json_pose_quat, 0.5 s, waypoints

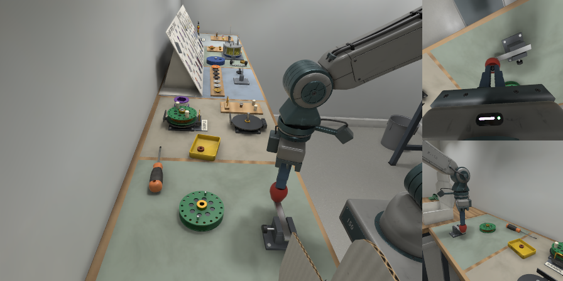R 433 0 962, -1 0 -100, 30 96 0, 8. Camera 615 439 1348, -4 -83 -55, -100 1 6
{"arm": {"position": [0.433, 0.000, 0.962], "rotation": [0.003, -0.150, -0.989, 0.000], "gripper": 0.008}}

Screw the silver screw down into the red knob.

{"arm": {"position": [0.433, -0.001, 0.961], "rotation": [0.003, -0.658, -0.753, 0.000], "gripper": 0.005}}
